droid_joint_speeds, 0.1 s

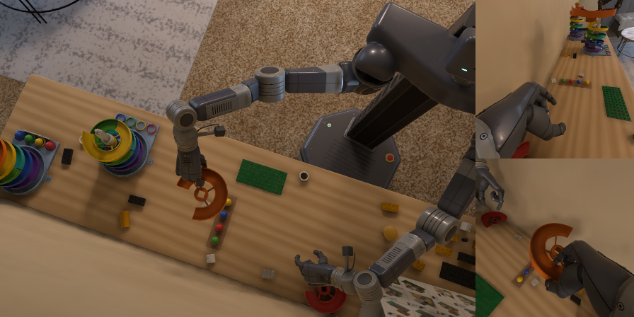R joints 51 94 -46 21 88 -93 -46, 591 -499 1087, -5 20 -98, 92 39 4, 20, tips 15 23 124, 15 70 125, 7 45 62, -11 43 56, -22 42 51. L joints -6 79 -38 26 74 -75 -16, 639 -87 977, -35 -30 -89, -70 72 3, 27, tips 15 -17 125, 15 -76 126, 6 -43 74, -10 -40 66, -22 -39 60. Torso joints 547. Base. Camera 713 -302 2250, -18 -11 -98, -50 87 0

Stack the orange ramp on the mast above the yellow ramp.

[0.03, -0.01, 0.00, 0.06, 0.00, -0.01, 0.03, 0.95, 0.000, 0.000, 0.000, 0.000, 0.000, 0.000, 0.000, 0.000, 0.000, 0.000, 0.000, 0.000, 0.000, 0.000, 0.000, 0.02, -0.02, 0.00, 0.06, -0.01, -0.01, 0.03, 0.72, 0.000, 0.000, 0.000, 0.000, 0.000, 0.000, 0.000, 0.000, 0.000, 0.000, 0.000, 0.000, 0.000, 0.000, 0.000, 0.000, 0.045, -0.265, -0.01]
